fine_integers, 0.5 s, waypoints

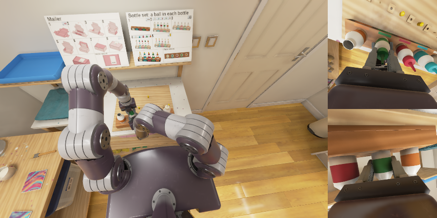R 437 165 84, 81 35 -47, -40 92 0, 49. L 437 165 145, 0 0 -100, 20 -98 0, 32. Base. Camera 12 -7 804, 54 -7 -84, -13 -99 0
43654,16504,8395,-4220,20310,2492,4894,43678,16502,14519,31231,3113,19,3180,0,0,0

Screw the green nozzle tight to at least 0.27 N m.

43614,16538,8402,-4333,20310,2461,4104,43666,16422,14617,30071,8944,1,4680,19,-46,-9
